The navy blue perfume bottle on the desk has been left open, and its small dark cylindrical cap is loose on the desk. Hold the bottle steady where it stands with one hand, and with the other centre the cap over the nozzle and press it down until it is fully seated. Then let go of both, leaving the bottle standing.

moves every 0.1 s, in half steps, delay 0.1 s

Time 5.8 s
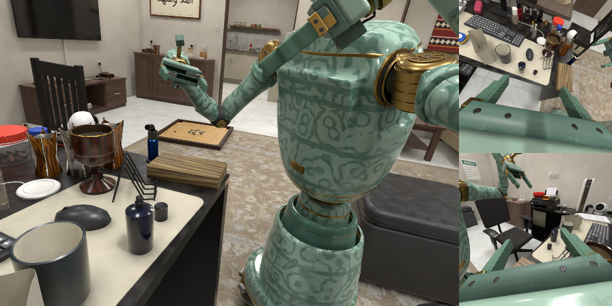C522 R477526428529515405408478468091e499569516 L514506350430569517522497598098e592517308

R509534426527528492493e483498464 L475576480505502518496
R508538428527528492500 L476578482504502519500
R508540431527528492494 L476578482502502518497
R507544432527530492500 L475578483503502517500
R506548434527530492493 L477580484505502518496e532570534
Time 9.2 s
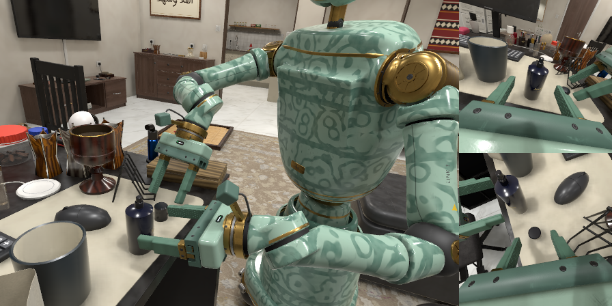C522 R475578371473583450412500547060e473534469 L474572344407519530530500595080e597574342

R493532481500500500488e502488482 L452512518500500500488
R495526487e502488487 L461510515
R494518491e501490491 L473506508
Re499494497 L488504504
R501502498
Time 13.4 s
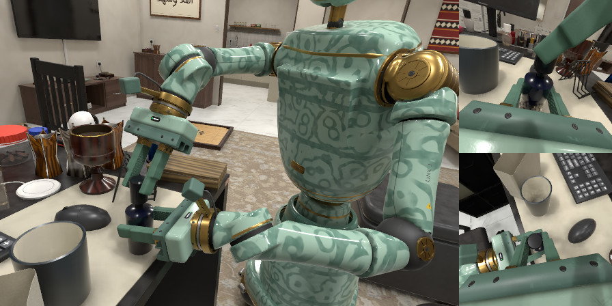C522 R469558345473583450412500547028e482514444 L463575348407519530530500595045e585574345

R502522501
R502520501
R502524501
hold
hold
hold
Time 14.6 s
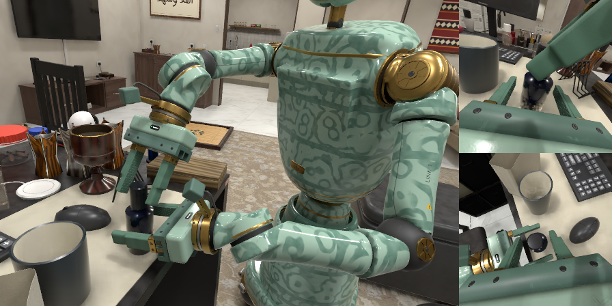C522 R469561344474583450412500547055e482516444 L464575348407519530530500595075e586575345

R504488508 L522496493
R510472517 L544490484
R516450526 L571478478
R519434532 L587470475
R518426534 L581468477
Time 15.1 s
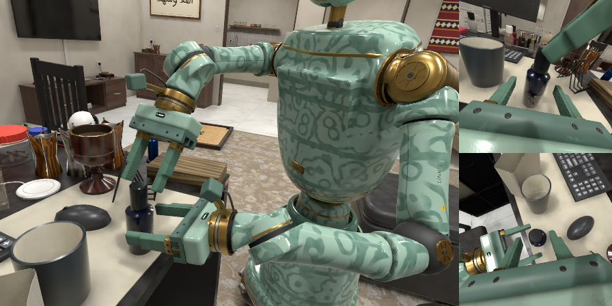C522 R471555348473583450412500547055e480512447 L472572344406519529530500595075e594574342

R518426531 L563470482
R515436525 L539478488
R512450518 L521488495
R507468512 L508496498
R504484508
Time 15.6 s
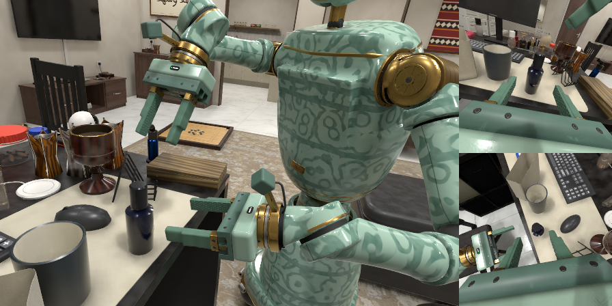C522 R475537355473583450412500547055e476501453 L487565340406519530530500595075e608570338

R502494504498500499500
L500502500
R500502500
hold
hold
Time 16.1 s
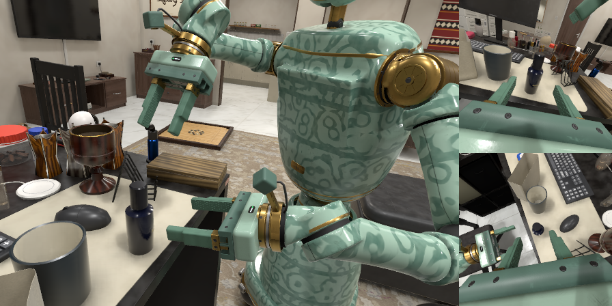C522 R475535356474582450412500547055e476499454 L487565340407519530530500595075e608570338

hold
hold
hold
hold
hold
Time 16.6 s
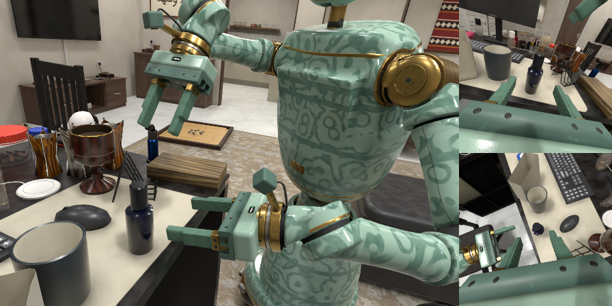C522 R475535356474583450412500547055e476499454 L487565340406519530530500595075e608570338

hold
hold
hold
hold
hold
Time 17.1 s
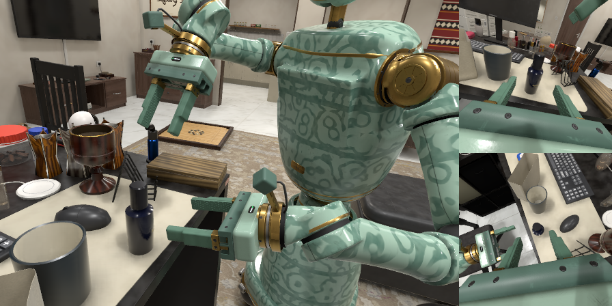C522 R475535356474583450412500547055e476499454 L487565340406519530530500595075e608570338

done
